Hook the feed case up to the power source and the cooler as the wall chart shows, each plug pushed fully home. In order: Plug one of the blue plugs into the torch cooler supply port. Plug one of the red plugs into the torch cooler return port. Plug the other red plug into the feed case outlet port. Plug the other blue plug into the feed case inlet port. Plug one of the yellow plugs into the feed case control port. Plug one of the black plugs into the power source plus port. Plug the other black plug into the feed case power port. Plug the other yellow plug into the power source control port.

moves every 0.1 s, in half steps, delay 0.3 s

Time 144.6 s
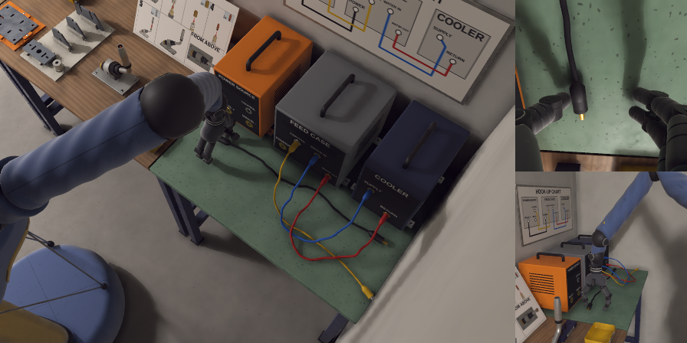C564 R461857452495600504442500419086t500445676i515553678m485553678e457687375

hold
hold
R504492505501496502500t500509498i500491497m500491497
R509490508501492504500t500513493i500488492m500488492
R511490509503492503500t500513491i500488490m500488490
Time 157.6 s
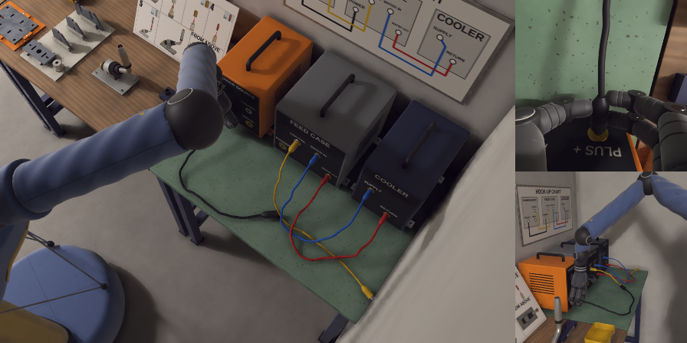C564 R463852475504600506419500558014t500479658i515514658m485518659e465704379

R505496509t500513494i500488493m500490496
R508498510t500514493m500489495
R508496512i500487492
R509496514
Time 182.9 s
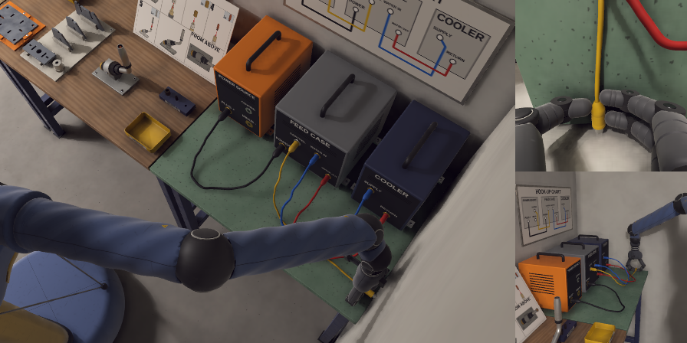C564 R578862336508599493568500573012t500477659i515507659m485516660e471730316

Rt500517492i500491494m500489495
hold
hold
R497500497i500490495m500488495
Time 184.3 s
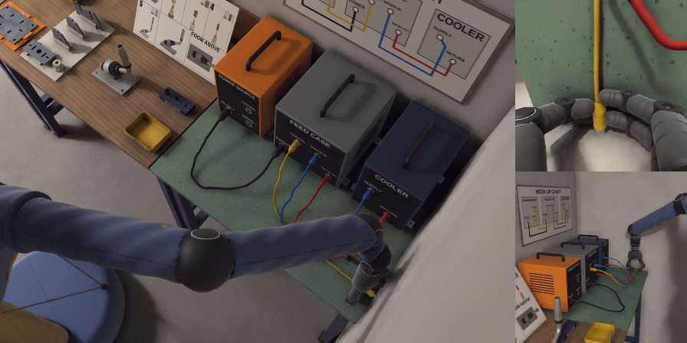C564 R578862336508599493568500573008t500480658i515506659m485516660e471730316

R449442479500482500500t500513494
R421444465500472500500t500514493i500489494
R403450454502466499500
R396456452501464502500m500487493
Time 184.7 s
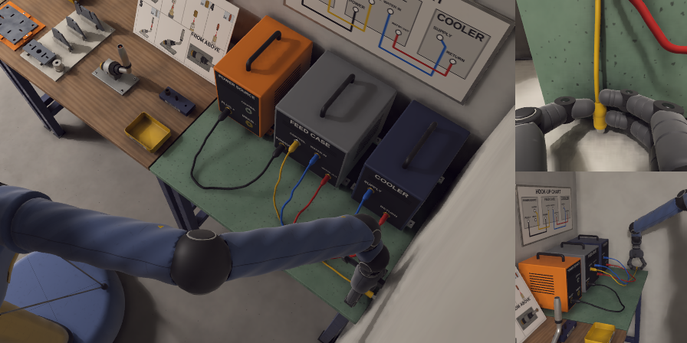C564 R574858334508599493565500576008t500481658i515506660m485516661e469725314

R391454464501460502500
R389450484501458502500e442416471
R392444513501458504500
R399442538501458504500
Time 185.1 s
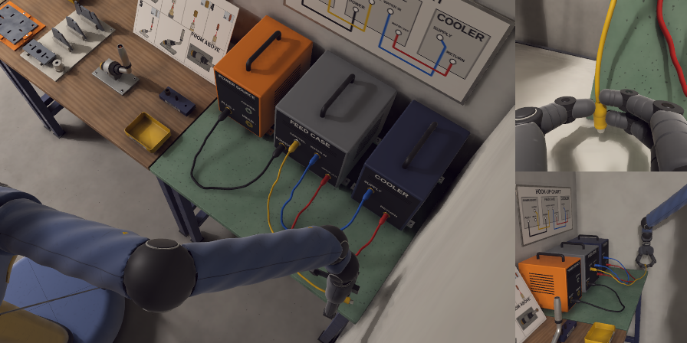C564 R553848325511599495543500590007t500481658i515506660m485516661e456702302

R404442555501458502500
R409442562501460502500
R410442566501460504500
R410442566501460504500e461448515
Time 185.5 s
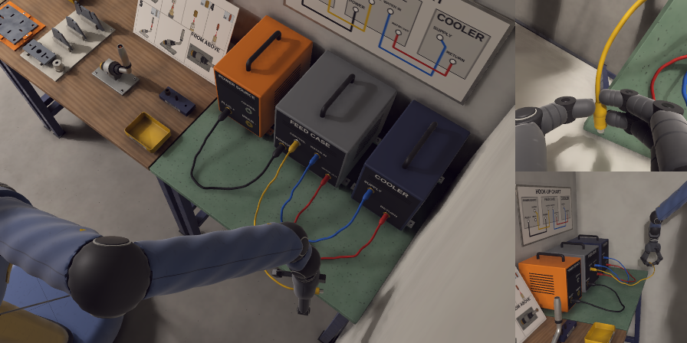C564 R530837329512599498512500599007t500481658i515506660m485516661e442682296

R411442568501458502500
R411442568501458502500
R412444571501462504500
R416450578501464504500
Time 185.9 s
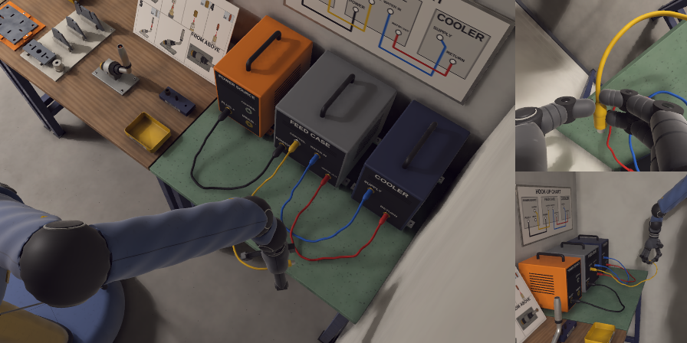C564 R511825343512599502482501598007t500481658i515506660m485516661e430668297

R425460590501466502500e497510480
R430470601501470502500e531562441
R441480608501474504500e565600434
R449484612501478502500e573584478
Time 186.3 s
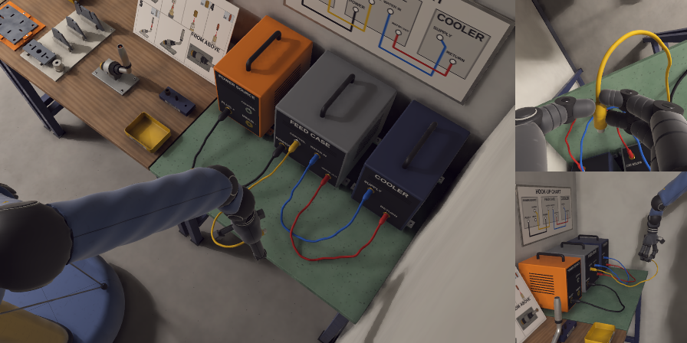C564 R492814359510599504455501589007t500481658i515506660m485516661e419657300

R448486616501478502500e564546529
R447486619501478502500e556520560
R447490619501480502500
R451494613500482500500
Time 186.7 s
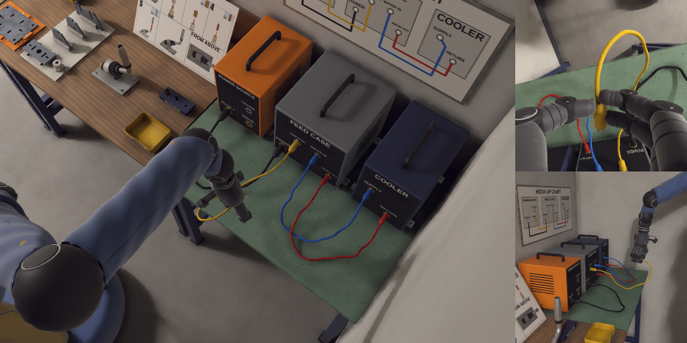C564 R480810382509599506439501580007t500482658i515506660m485516661e428672290

R461504606502484499500
R473516597503486501500e554528575
R483530590503490501500e552534575
R490538585504494499500e550538574
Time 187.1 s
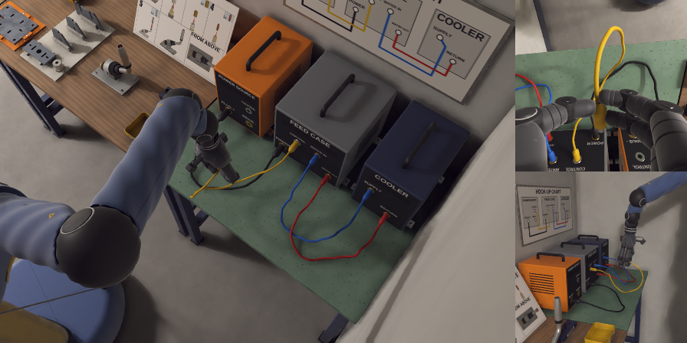C564 R469809408508599506428502570006t500482658i515505660m485516661e439674304

R497542581504496499500e549542570
R502542575504496499500e544542570
R508540567e537538566
R511534559e530534559
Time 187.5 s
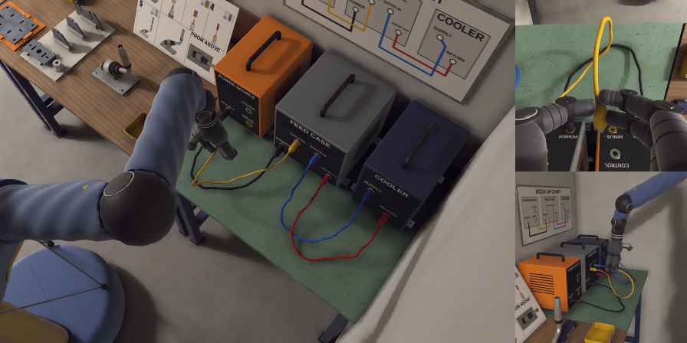C564 R467817428508599508424501565006t500482658i515505660m485516661e450680322

R517528551504498499500e523530551
R519522544
R521518539
R525518538m500487494
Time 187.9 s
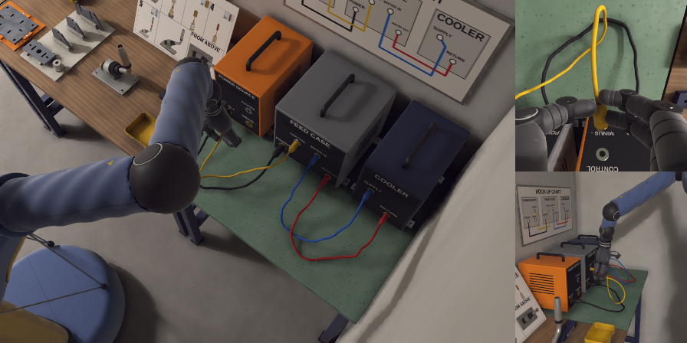C564 R469826443508599508423501563005t500483658i515505660m485516661e457686338

R523516532t500509495i500492495m500490495
R520512527t500511495i500491495m500489495
R511504515
Rt500509496i500492495
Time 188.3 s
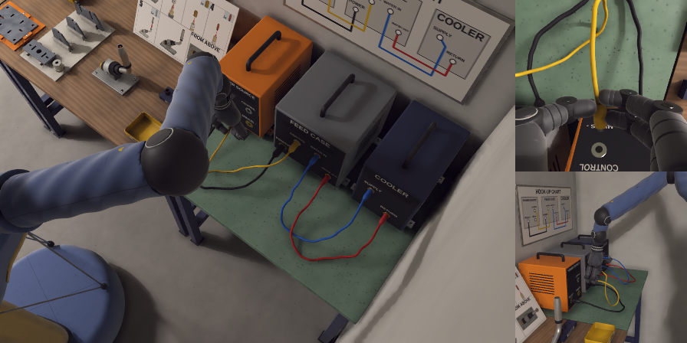C564 R475831452508599509422500563005t500483658i515505660m485516661e460690348

R497496499
Rt500507497i500493496m500491496
Rt500508496m500490495
Rt500510495i500491495m500489495
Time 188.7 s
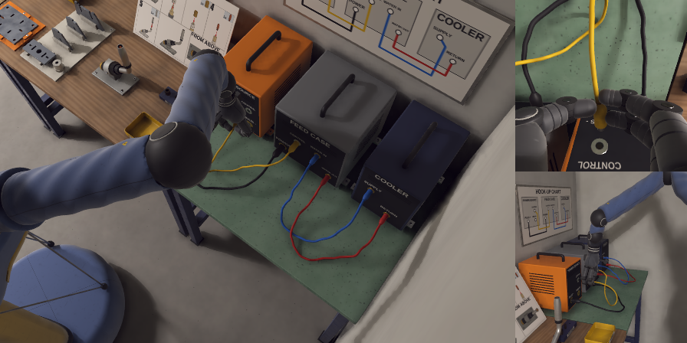C564 R477832455508599510422500563006t500483658i515505661m485516661e461691352

hold
R497496497
Ri500491494
hold
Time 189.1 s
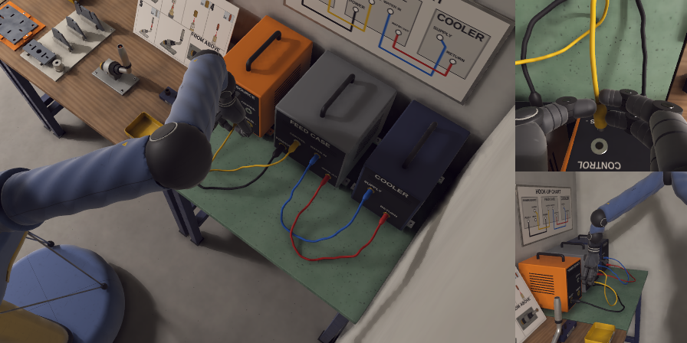C564 R477832455508599510422500563006t500482658i515505661m485516661e461691352

hold
hold
R501496502502502499500
R502494506503504497500
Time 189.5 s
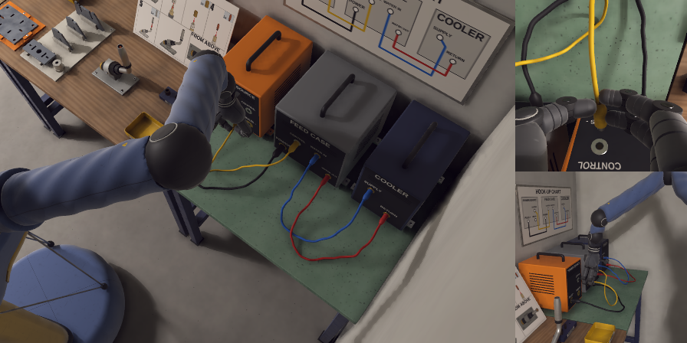C564 R477832455508599510422500563006t500482658i515505661m485516661e461691352

R502494506505504496500
R502494506505504496500
R502494506505504496500
R503494508504504494500
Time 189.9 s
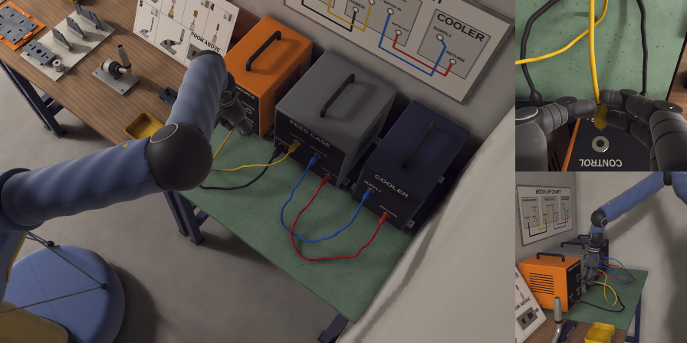C564 R478832456510599511423500564006t500483658i515506661m485516661e461692351

R503494508504504494500
R502494506505504496500
R502494506505504496500
R502494506
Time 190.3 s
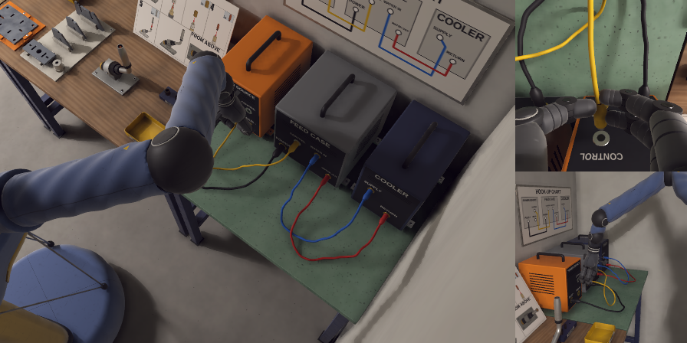C564 R479832458513598514425501566006t500483658i515506661m485516661e462692350

R502496506
R504498507502500499500
R504496507
R504496505
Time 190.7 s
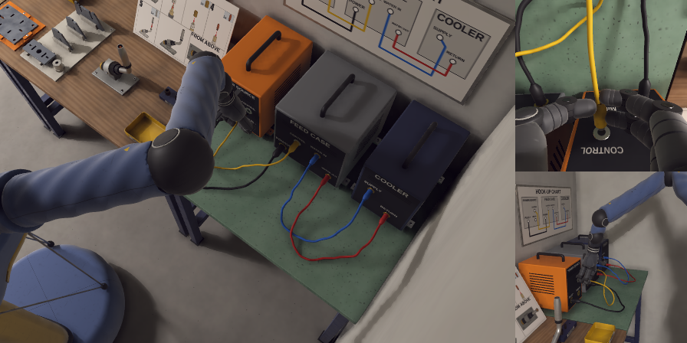C564 R480831459515597516427500568006t500483658i515506661m485516661e462693350

R502498506
R502502506
R502502506t500511494i500490493m500488494
R504500505t500512494i500489493m500487494
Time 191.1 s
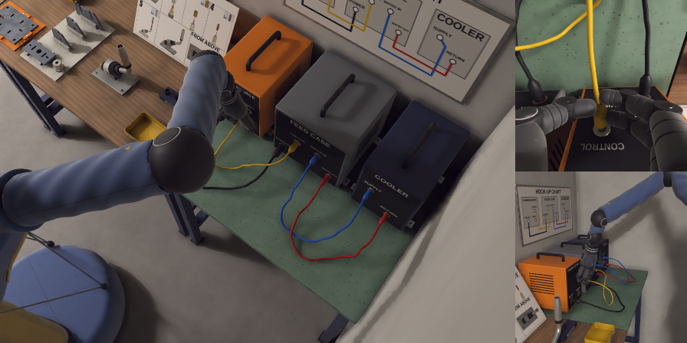C564 R481831461516597517427500568006t500483658i515505661m485516661e462693351

Rt500514493i500488492m500486493
R501498504
hold
R497498499
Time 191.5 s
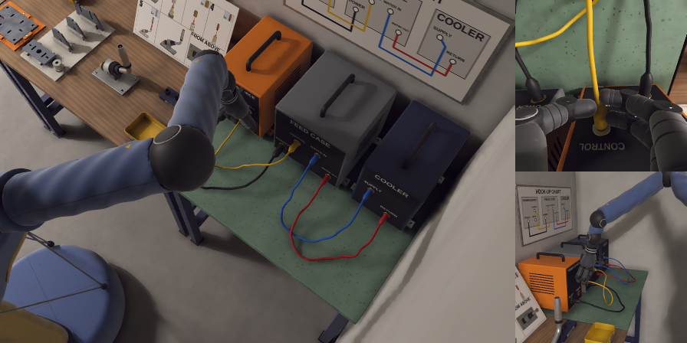C564 R482832462516597517427500568006t500483658i515506662m485516661e463694352

hold
hold
hold
hold
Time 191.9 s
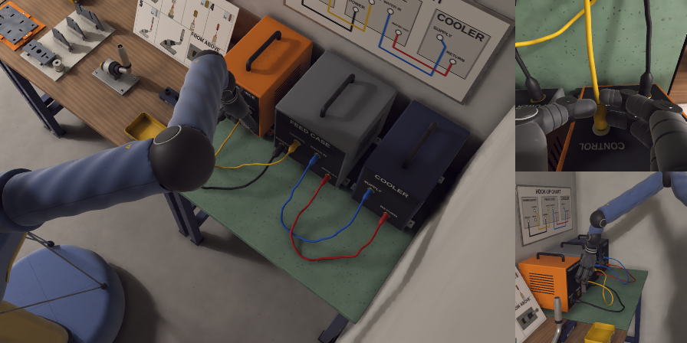C564 R482832462516597518427500568005t500483658i515505662m485516661e463694352

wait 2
R499498503
R502496506
R505494509
R506494513
R508496512
R506496511
R506496511
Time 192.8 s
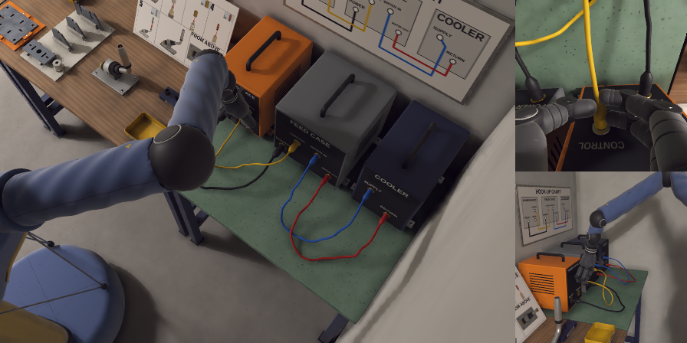C564 R482832462516597517427500568005t500483658i515505661m485516661e463694353

hold
R504498505
R501498502
hold
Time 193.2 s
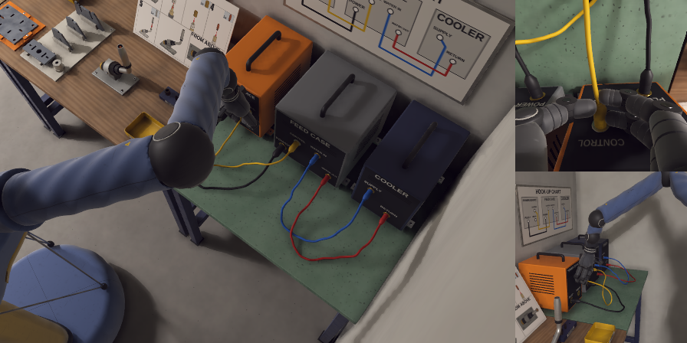C564 R483832463516597517427500568005t500483658i515505661m485516661e463694354

hold
R498498501t500511494i500491493m500488494
R497498499t500502498i500504498m500498497
Rt500492502i500513499m500508499
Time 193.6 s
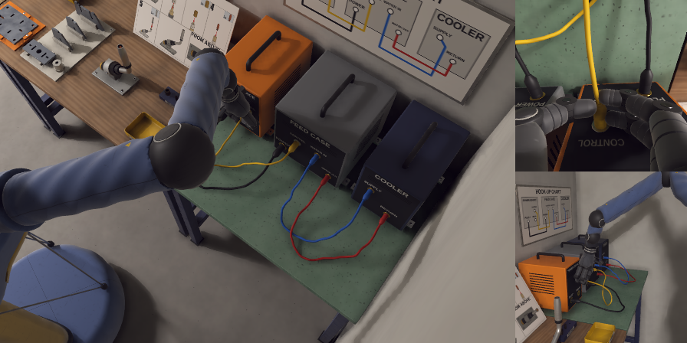C564 R483832463516597517427500568005t500483658i515505661m485516661e463694353

Rt500488501i500517498m500512499
Rt500487502i500520499m500513500
R494494496t500492500i500513500m500507500
R482482478t500498500
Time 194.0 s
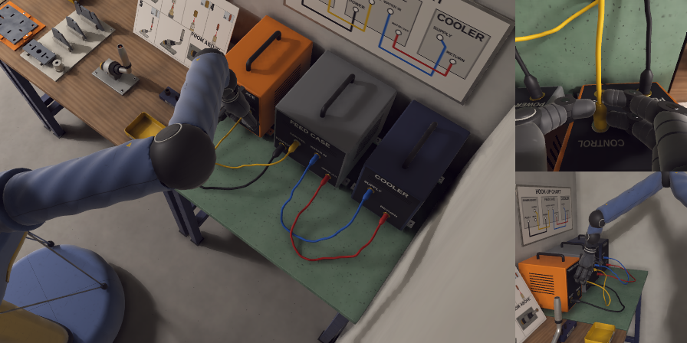C564 R483832463516597517427500568014t500479658i515513660m485519660e463694353

R468470462
R458460451
R456458445
R453452442498500501500e483478442
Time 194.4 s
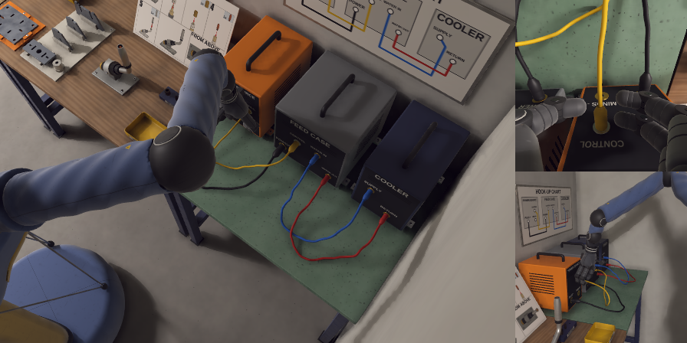C564 R481830460516597517427500568036t500469659i515528660m485529660e462693351

R449446437e475470439
R449430435493496504500e467460437
R449414435490490508500e457452441
R455410439488488508500e454450450
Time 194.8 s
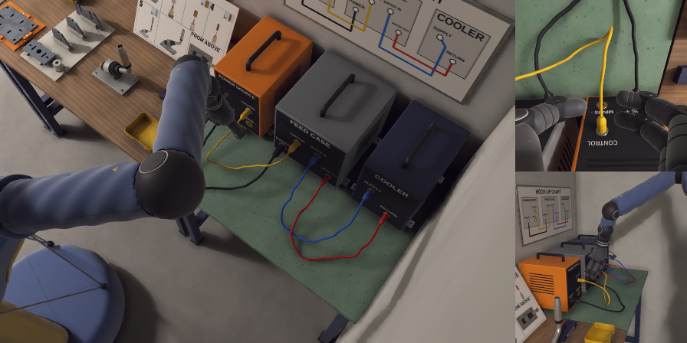C564 R471821448516597518427500568036t500470659i515528660m485529660e459689337

R460416450489488510500e456452464
R471432463488490508500e466462480
R479452473490494508500e478474490
R489472485
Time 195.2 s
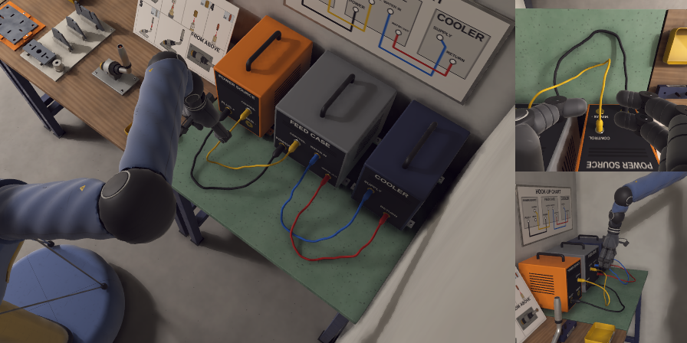C564 R461804434511599513422500563036t500470659i515528660m485529660e450679323

R496486493
R497496497498498501500
hold
hold
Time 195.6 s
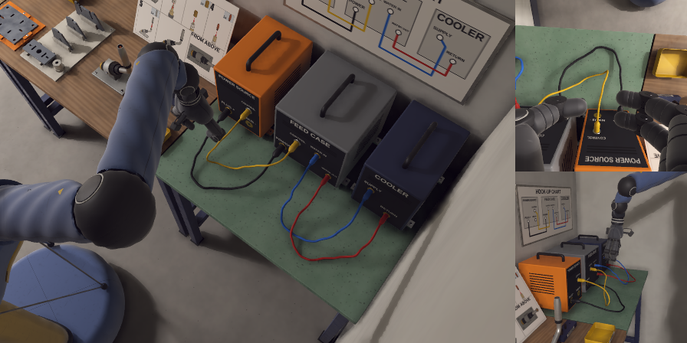C564 R458795429506599509420500560036t500470659i515528660m485529660e443672319

hold
hold
hold
hold
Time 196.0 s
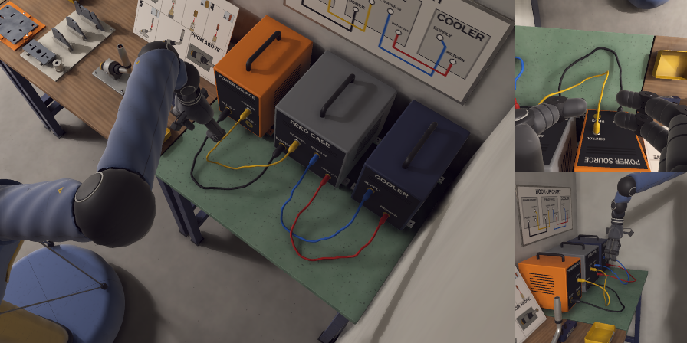C564 R458795429506599508419500559036t500470659i515528660m485529660e443672319

hold
hold
hold
hold
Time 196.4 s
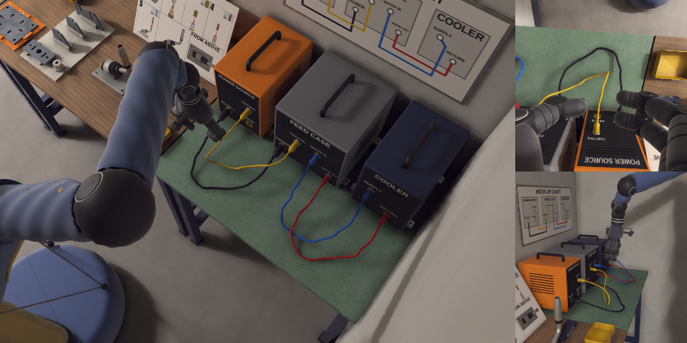C564 R458795429506599508419500559036t500470659i515528660m485529660e443672319

hold
hold
hold
hold
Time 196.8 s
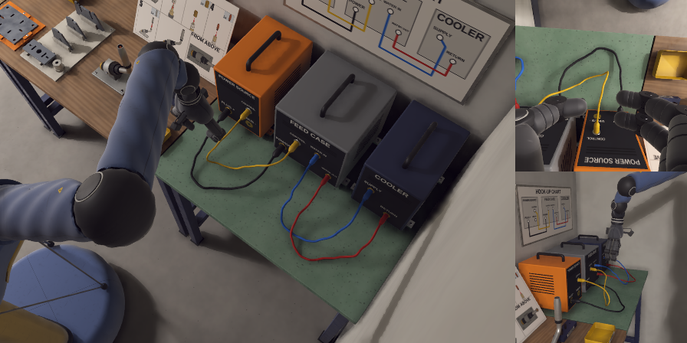C564 R458795429506599508419500559036t500470659i515528660m485529660e443672319

done
